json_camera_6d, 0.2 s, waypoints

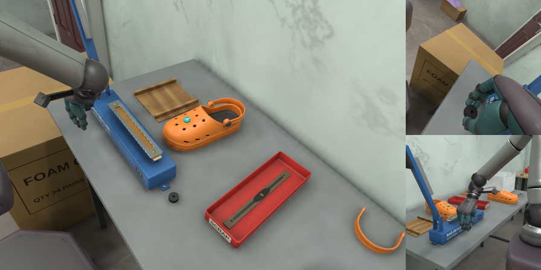R -341 -37 849, -9 71 70, -62 -58 52, 19, tips 16 28 124, 24 60 125, 7 63 125, -10 41 60, -21 40 55. Camera 1468, 9 -71 -70
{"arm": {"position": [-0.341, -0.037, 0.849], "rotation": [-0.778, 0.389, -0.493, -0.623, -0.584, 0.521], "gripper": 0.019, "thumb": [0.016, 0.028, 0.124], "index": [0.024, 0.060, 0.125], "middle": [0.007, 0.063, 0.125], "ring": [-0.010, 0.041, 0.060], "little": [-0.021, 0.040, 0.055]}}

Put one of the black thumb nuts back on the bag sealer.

{"arm": {"position": [-0.327, -0.084, 0.812], "rotation": [-0.744, 0.419, -0.520, -0.663, -0.562, 0.495], "gripper": 0.004, "thumb": [0.017, 0.047, 0.118], "index": [0.022, 0.051, 0.122], "middle": [0.005, 0.053, 0.121], "ring": [-0.010, 0.042, 0.057], "little": [-0.021, 0.041, 0.053]}}
